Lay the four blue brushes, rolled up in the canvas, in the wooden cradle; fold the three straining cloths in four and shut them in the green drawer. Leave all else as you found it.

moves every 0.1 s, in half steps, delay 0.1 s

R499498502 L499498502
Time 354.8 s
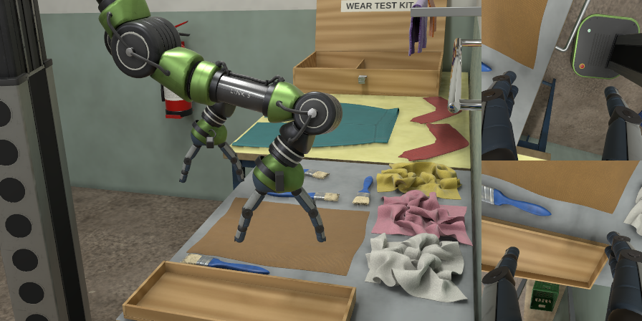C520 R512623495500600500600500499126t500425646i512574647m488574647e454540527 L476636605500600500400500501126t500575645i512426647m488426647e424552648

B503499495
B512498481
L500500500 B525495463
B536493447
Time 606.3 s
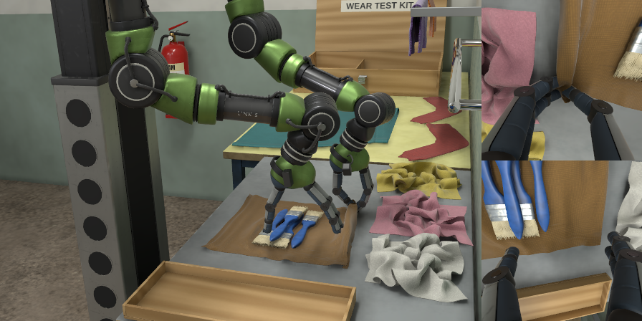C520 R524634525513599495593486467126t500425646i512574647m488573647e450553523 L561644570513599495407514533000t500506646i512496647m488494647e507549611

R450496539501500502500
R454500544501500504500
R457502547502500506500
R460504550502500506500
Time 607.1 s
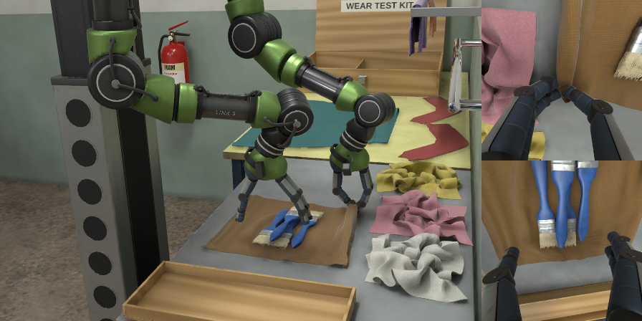C520 R510634539509600496594490467126t500425646i512574647m488573647e440553522 L561644570513599495407514533000t500506646i512496647m488494647e507549611

R470508555
R468508555505500507500
R468508555
R468510555503500508500
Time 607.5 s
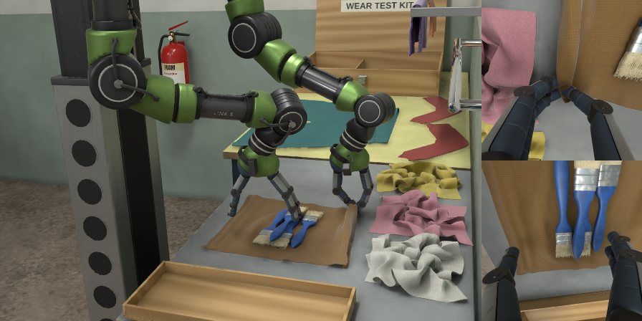C520 R506636547506600498594494467126t500425646i512574647m488573647e440553521 L561644570513599495407514533000t500506646i512496647m488494647e507549611

R470508555
R473508552502500506500
R476506546502500506500
R482506538
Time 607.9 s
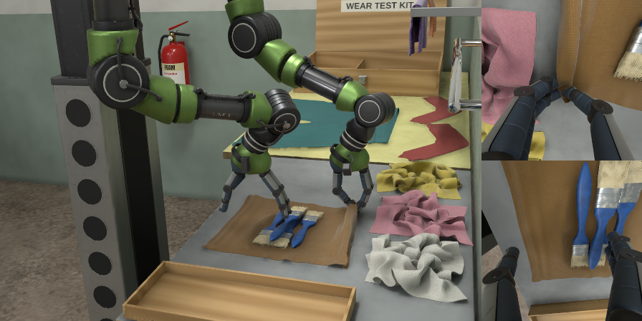C520 R501637556502600498594497467126t500425646i512574647m488573647e441553520 L561644570513599495407514533000t500506646i512496647m488494647e507549611

R485504529503500503500
hold
hold
hold
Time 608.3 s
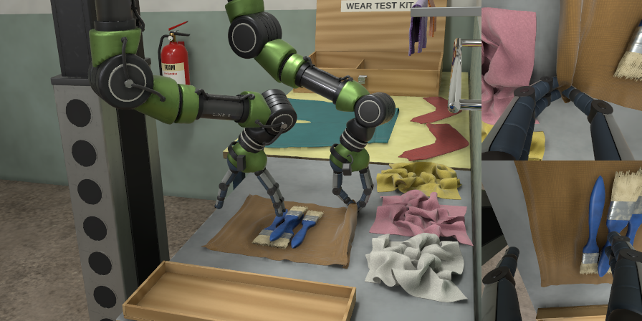C520 R499638561500600499594500467126t500425646i512574647m488573647e442553520 L561644570513599495407514533000t500506646i512496647m488494647e507549611

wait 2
R498500501
R500504500
R499508498
R501512497
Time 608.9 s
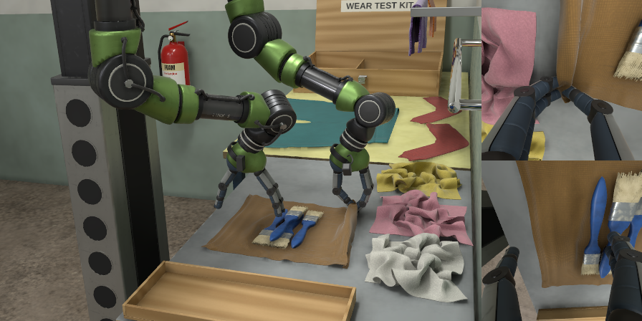C520 R498638561500600500594500467126t500425646i512574647m488573647e442553520 L561644570513599495407514533000t500506646i512496647m488494647e507549611

R499512496
R499514496
R499514496
R499516498
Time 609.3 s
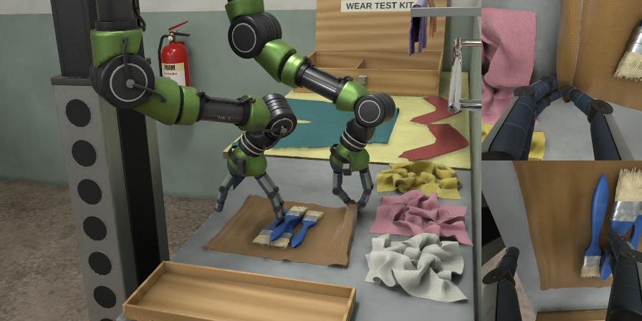C520 R499640561500600500594500467126t500425646i512574647m488573647e443553520 L561644570513599495407514533000t500506646i512496647m488494647e507549611

R498514501
R498514501
R498514501
R498516501
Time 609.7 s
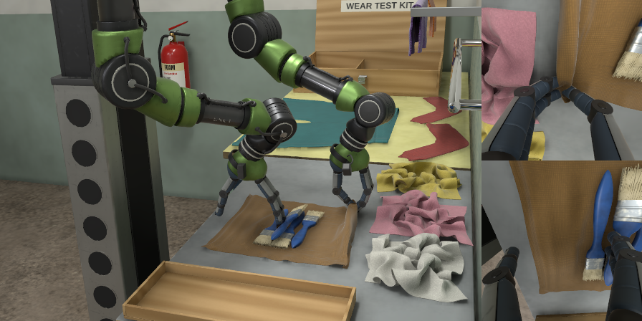C520 R499643560500600500594500467126t500425646i512574647m488573647e443553521 L561644570513599495407514533000t500506646i512496647m488494647e507549611

R498514501
R498514501
R498510501
R498508501
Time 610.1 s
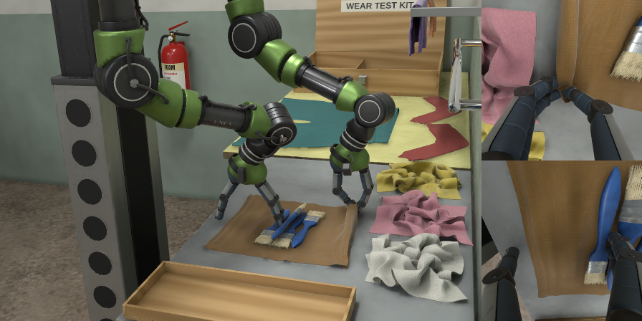C520 R499645560500600500594500467126t500425646i512575647m488575646e444553521 L561644570513599495407514533000t500506646i512496647m488494647e507549611

Ri500499500
hold
hold
hold
R496500501
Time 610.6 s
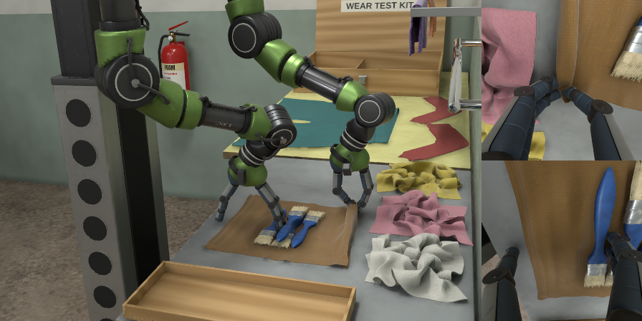C520 R499646560500600500594500467126t500425646i512574647m488575646e445553521 L561644570513599495407514533000t500506646i512496647m488494647e507549611

R492500503
R489500504
R485500505
R485500505
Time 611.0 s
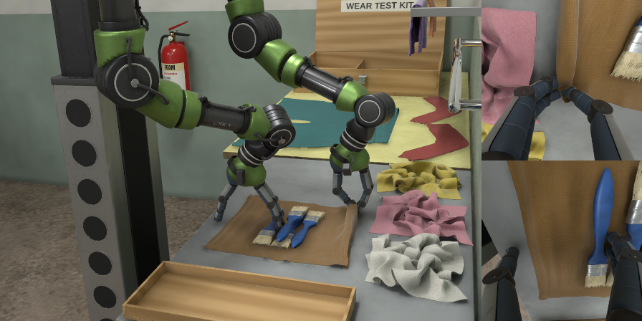C520 R498646561500600500594500467126t500425646i512574647m488575646e444553521 L561644570513599495407514533000t500506646i512496647m488494647e507549611

R483500506
R483500506
R482500504
R484500503
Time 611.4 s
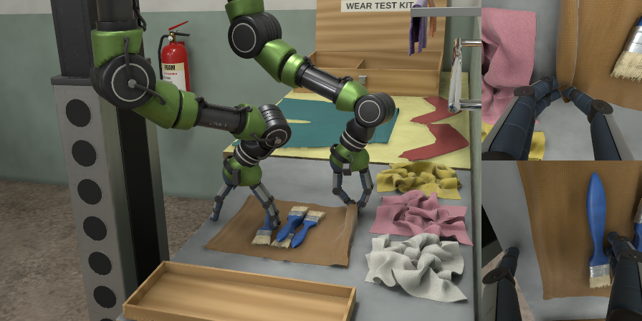C520 R495646562500600500594500467126t500425646i512574647m488575646e443553520 L561644570513599495407514533000t500506646i512496647m488494647e507549611

R484500503
R487500505
hold
hold
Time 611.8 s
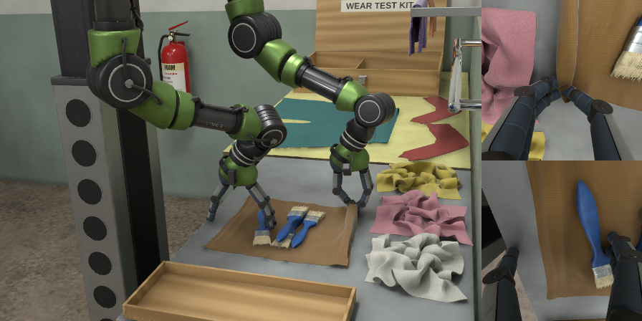C520 R493646562500600500594500467126t500425646i512574647m488575646e442553519 L561644570513599495407514533000t500506646i512496647m488494647e507549611

R496498501
hold
hold
hold
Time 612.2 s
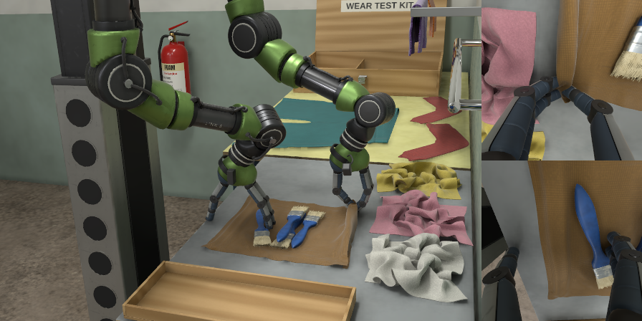C520 R493646562500600500594500467126t500425646i512574647m488574646e441553519 L561644570513599495407514533000t500506646i512496647m488494647e507549611

R501500497
R504500494
R511500490
R514498487
R516498484
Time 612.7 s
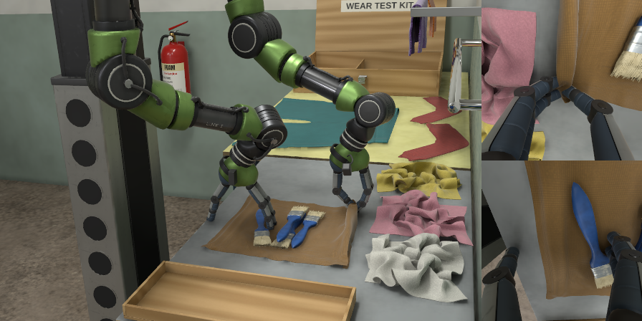C520 R494646561500600500594500467126t500425646i512574647m488574646e441553519 L561644570513599495407514533000t500506646i512496647m488494647e507549611

R513500483
R508500480
R501500478
R497498478
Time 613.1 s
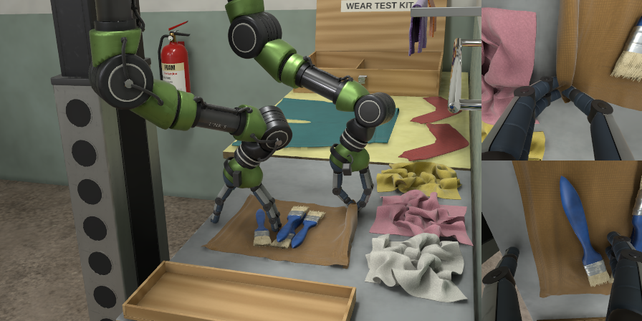C520 R496646558500600500594500467126t500425646i512574647m488574646e442553520 L561644570513599495407514533000t500506646i512496647m488494647e507549611

R494498477
R492500477
R492500477
R490500478
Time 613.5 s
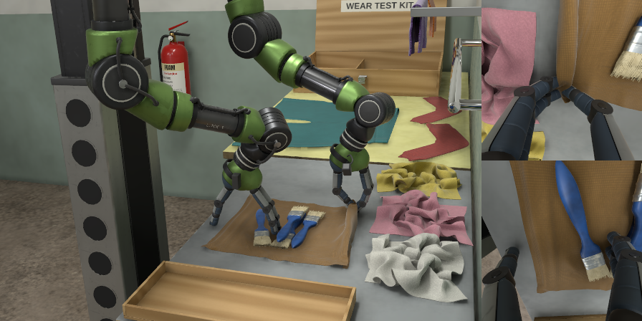C520 R496646555500600500594500467126t500425646i512574647m488574646e440553520 L561644570513599495407514533000t500506646i512496647m488494647e507549611

R490498478
R485500482
R483500487
R477500495
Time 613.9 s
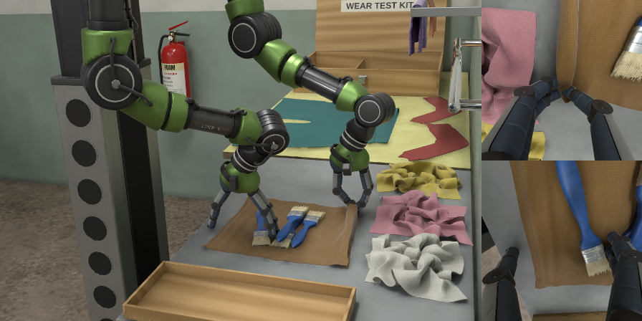C520 R494646551500600500594500467126t500425646i512574647m488574646e438553519 L561644570513599495407514533000t500506646i512496647m488494647e507549611

R475498502
R475498507
R475500509
R475500509
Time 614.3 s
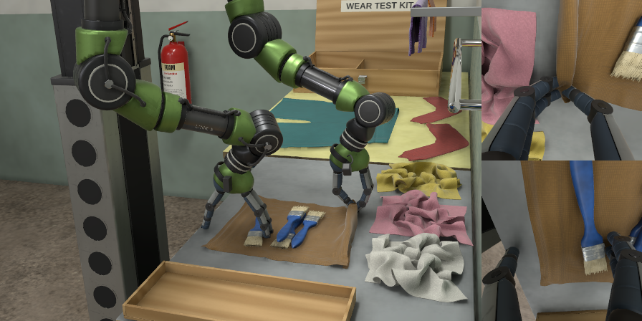C520 R491646551500600500594500467126t500425646i512574647m488574646e435552518 L561644570513599495407514533000t500506646i512496647m488494647e507549611

R475500509
R477500508
R480500509
R483500506
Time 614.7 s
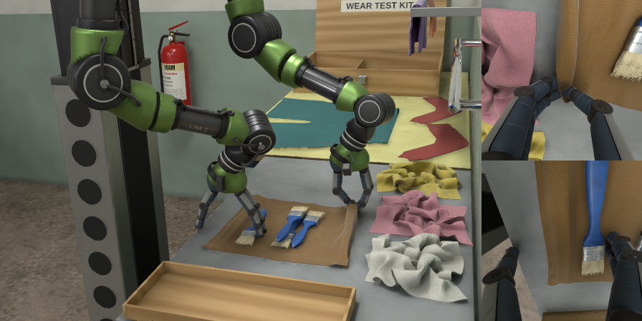C520 R487646553500600500594500467126t500425646i512574647m488574646e433552516 L561644570513599495407514533000t500506646i512496647m488494647e507549611

R487498505
R491498503
hold
hold
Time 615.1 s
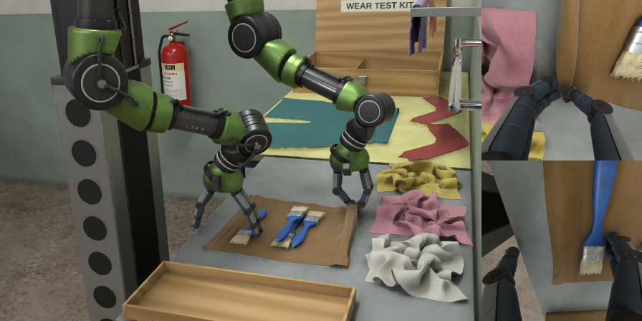C520 R485646553500600500594500467126t500425646i512574647m488574646e432551515 L561644570513599495407514533000t500506646i512496647m488494647e507549611

R498500501
hold
hold
R498492501
R500482500
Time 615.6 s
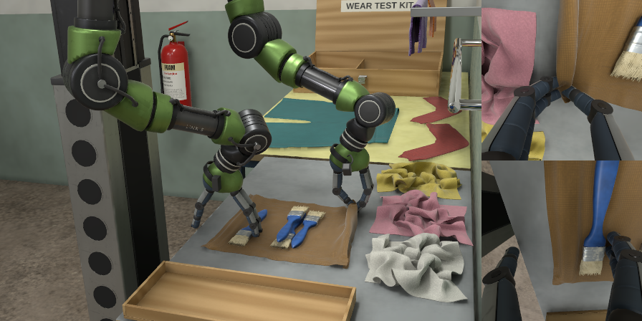C520 R485646553500600500594500467126t500425646i512574647m488574646e432551515 L561644570513599495407514533000t500506646i512496647m488494647e507549611

R503468497
R507460495
R515464488501500502500
R525472481501502502500
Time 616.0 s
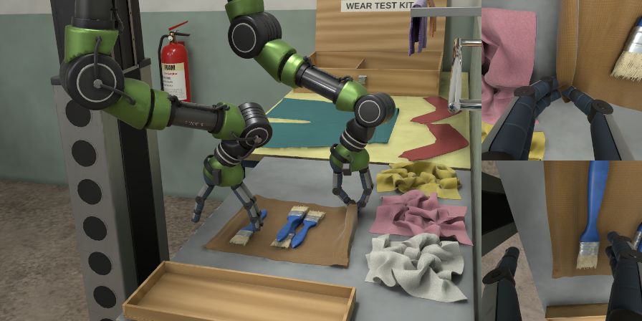C520 R486641553500600500594500467126t500425646i512574647m488574646e430551515 L561644570513599495407514533000t500506646i512496647m488494647e507549611

R534482476501504502500
R537488472
R536492475499504503500
R532494476501504502500
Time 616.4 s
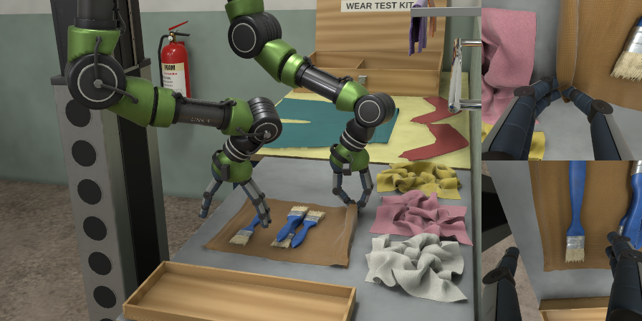C520 R491638549499600501594501466126t500425646i512574647m488574646e431551517 L561644570513599495407514533000t500506646i512496647m488494647e507549611

R525494481
R521496486500502500500
hold
R505498496
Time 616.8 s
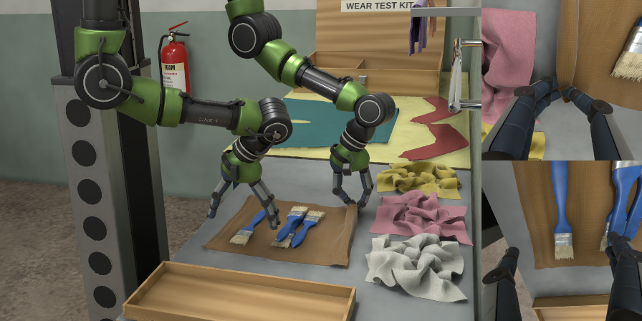C520 R495638546498600501593502464126t500425646i512574647m488574646e434552519 L561644570513599495407514533000t500506646i512496647m488494647e507549611

hold
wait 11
R498500501t500504500i500496500m500495500
R498502501t500512500i500488500m500487500
R498504501i500488500m500488500
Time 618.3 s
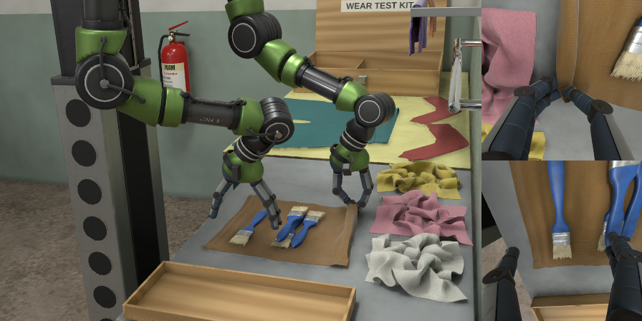C520 R496638545498600501593502464126t500426646i512573647m488573647e435552520 L561644570513599495407514533000t500506646i512496647m488494647e507549611

R498506501t500510500i500489500m500489500
R498506501t500511500i500489500m500489500
R498506501500502500500t500511500i500489500m500488500
R498506501t500510500i500489500m500489500
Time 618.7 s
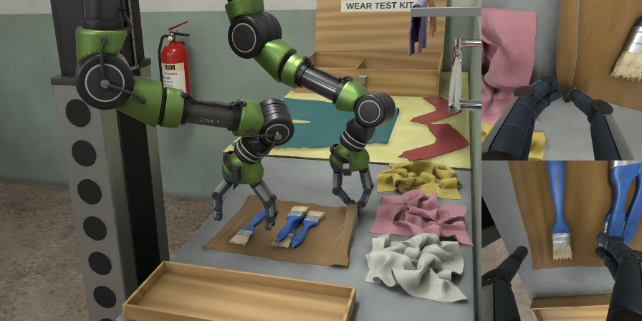C520 R496638545498600501593502464099t500441646i512557647m488557647e435552520 L561644570513599495407514533000t500506646i512496647m488494647e507549611

R498506501t500510499i500489498m500488496
R498506501t500510495i500489493m500488491
R498506501t500511491i500488488m500487485
R498506501t500513485i500488486m500489488
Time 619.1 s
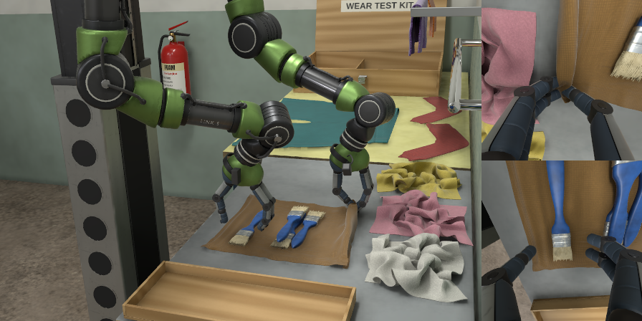C520 R496640545498600501593502463070t500454645i512542644m488541643e435552520 L561644570513599495407514533000t500506646i512496647m488494647e507549611

R498506501t500511488i500496493m500496493
R499506503t500504493i500497495m500498497
R499506503t500499500i500501499m500501499
R498506501t500502500i500497498m500498499
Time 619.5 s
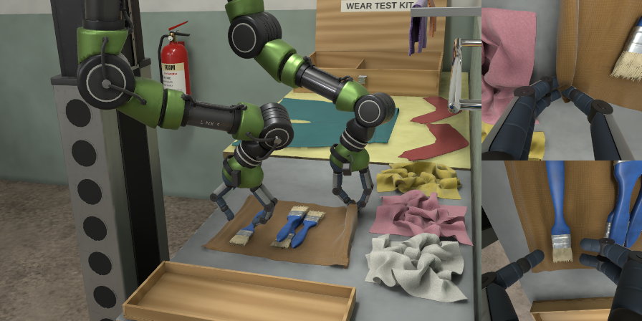C520 R496641545498600501593502463047t500468630i512532632m488531631e435552520 L561644570513599495407514533000t500506646i512496647m488494647e507549611

R498506501t500502499i500498499m500499500
R498506501t500503499m500498500
R498506501t500506497i500497499m500495499
R498506501t500500499i500499500m500500501
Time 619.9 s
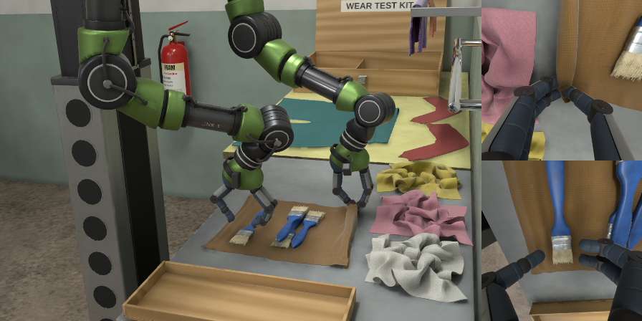C520 R496642545498600501593502463044t500469630i512530630m488530630e436552520 L561644570513599495407514533000t500506646i512496647m488494647e507549611

R498506501i500501500
R498506501t500497501m500502501
R498506501
hold
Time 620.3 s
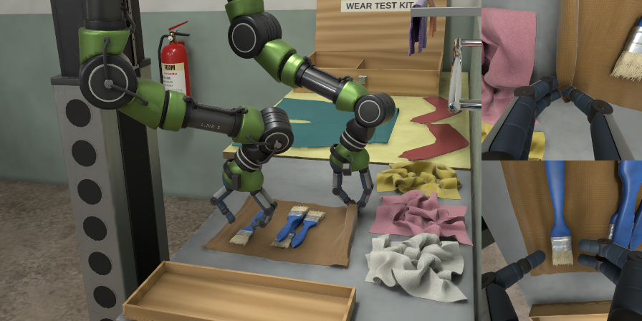C520 R496643545498600501593502463043t500469629i512530630m488529631e436552520 L561644570513599495407514533000t500506646i512496647m488494647e507549611

hold
R498502501
hold
hold
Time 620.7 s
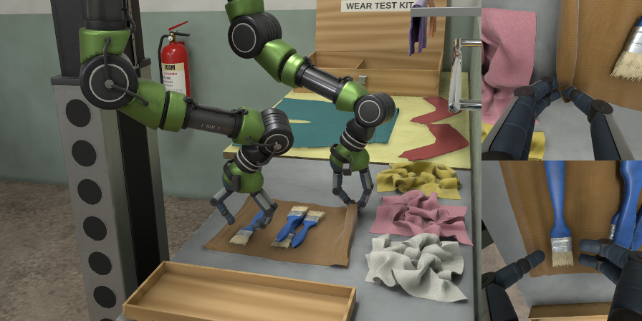C520 R496644545498600501593502463044t500469629i512530630m488529631e436552520 L561644570513599495407514533000t500506646i512496647m488494647e507549611

hold
R498502501
R500506500
R500512500
R500518500
R498520501
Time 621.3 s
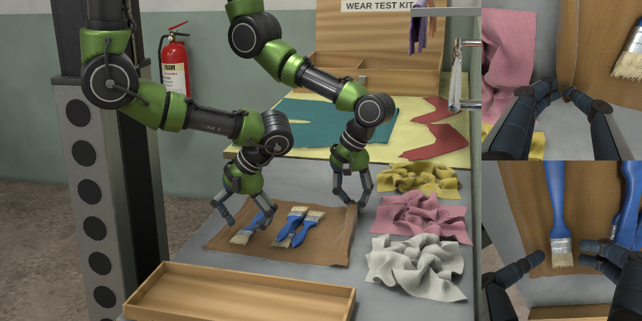C520 R496644545498600501593502463044t500469629i512530630m488529631e437552520 L561644570513599495407514533000t500506646i512496647m488494647e507549611

R498522501
R498520501
R498518501
R500514500
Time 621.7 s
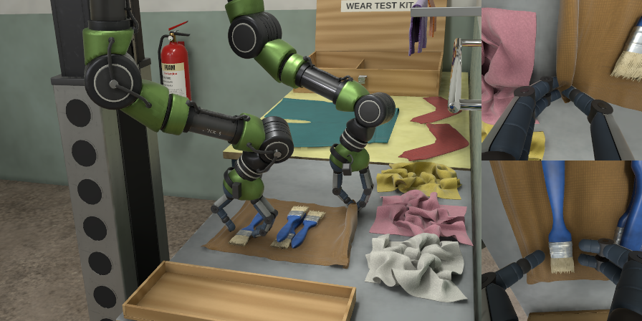C520 R496648545498600501593502463044t500469629i512530630m488529631e439553521 L561644570513599495407514533000t500506646i512496647m488494647e507549611

R500510500
hold
hold
hold
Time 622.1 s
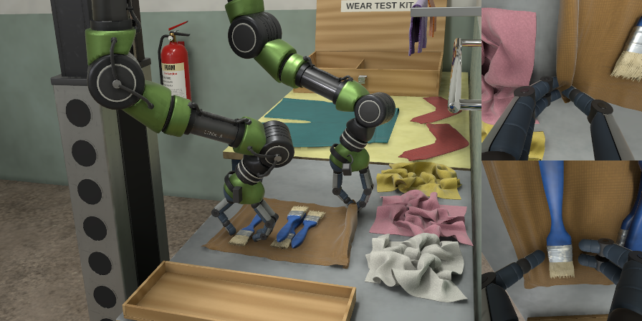C520 R496650545498600501593502463044t500469629i512530630m488529631e440553521 L561644570513599495407514533000t500506646i512496647m488494647e507549611

hold
R498500501
R498502501
R498504501
R498504501
Rm500501500
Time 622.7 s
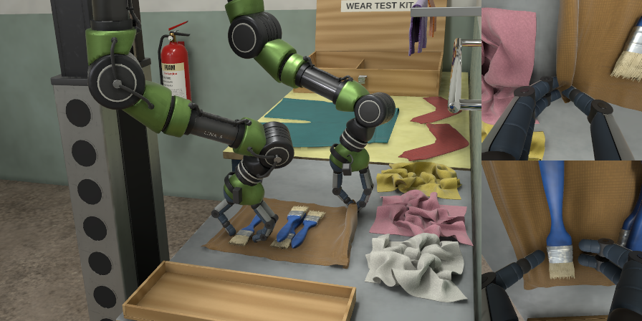C520 R496650545498600501593502463044t500469629i512530630m488529631e440553521 L561644570513599495407514533000t500506646i512496647m488494647e507549611

hold
hold
Rm500501500
R498502501499500498500
Ri500499500
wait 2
Rt500505500i500495500m500496500
Rm500495500
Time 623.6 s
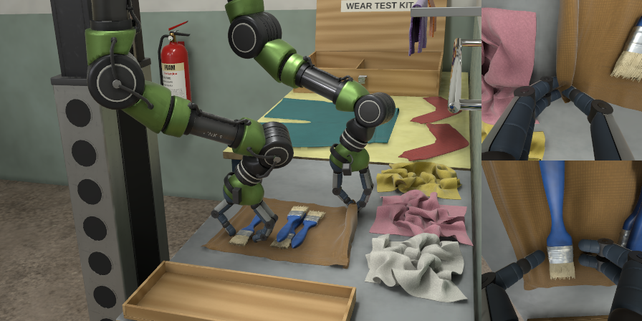C520 R496650545499600501593502463044t500469629i512530630m488530630e440553521 L561644570513599495407514533000t500506646i512496647m488494647e507549611

R498500501i500495500
Rt500504500i500495500m500495500
Rt500504500i500496500m500495500
Rt500504500i500499500
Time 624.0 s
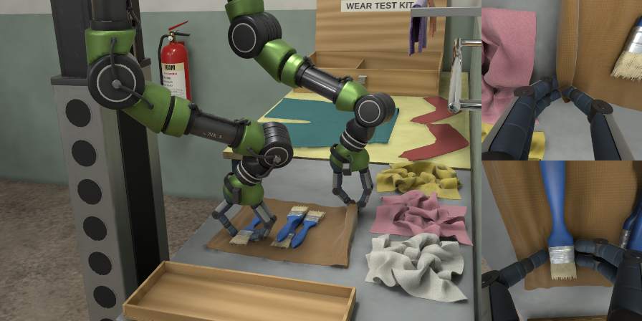C520 R496650545499600501593502463033t500474629i512524630m488525630e440553521 L561644570513599495407514533000t500506646i512496647m488494647e507549611

Rt500501500m500499500
Rt500503499i500497499m500498499
Rm500497499
R500500500
Rt500503499
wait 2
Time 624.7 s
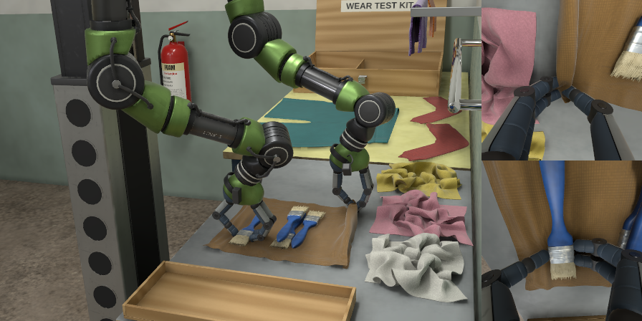C520 R496650545499600501593501463030t500475629i512523630m488523631e440553521 L561644570513599495407514533000t500506646i512496647m488494647e507549611

hold
R498496501
R498492501
R498486501
R498482501
R498478501
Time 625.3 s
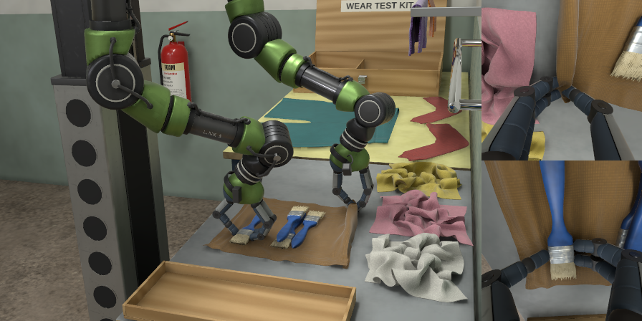C520 R496650545499600500593501463030t500475629i512523630m488523630e439553521 L561644570513599495407514533000t500506646i512496647m488494647e507549611

R498476501
R500476500
R501474502
R498474501
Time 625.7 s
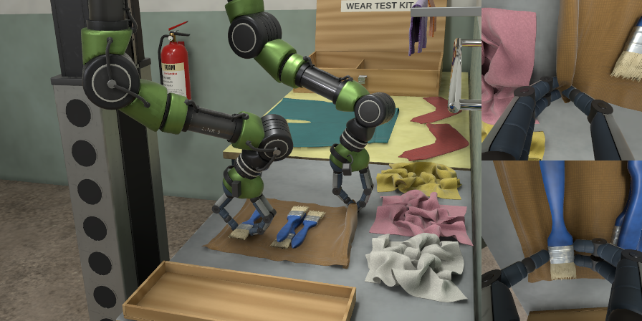C520 R496646545499600500593501463030t500475629i512523630m488523630e437552520 L561644570513599495407514533000t500506646i512496647m488494647e507549611

R498476501
R498482501
hold
hold
